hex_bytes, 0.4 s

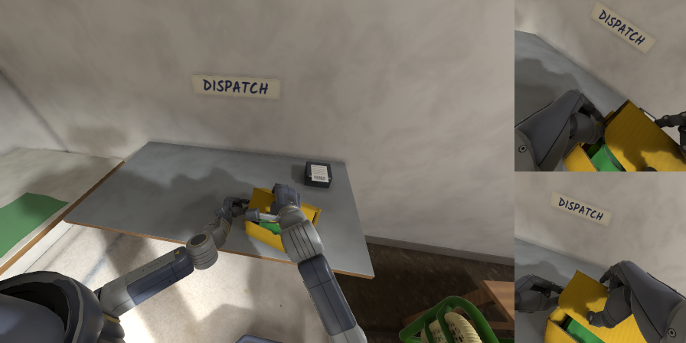R 46 471 375, -26 85 46, 25 -40 88, 41, tips 14 8 124, 15 84 125, 7 43 74, -10 41 66, -22 40 59. L -26 530 411, 80 38 47, 51 0 -86, 0, tips 16 -36 125, 16 -52 126, 7 -45 62, -10 -43 56, -22 -42 51. Base. Head 10 42. Camera 686, 0 67 74, 100 0 0

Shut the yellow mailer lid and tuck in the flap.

7FF7FB7F8800800800A1780E8227FF800800800800800800800800800800800800800800800800800800FD48228DF83F7DD72384F800800800800800800800800800800800800800800
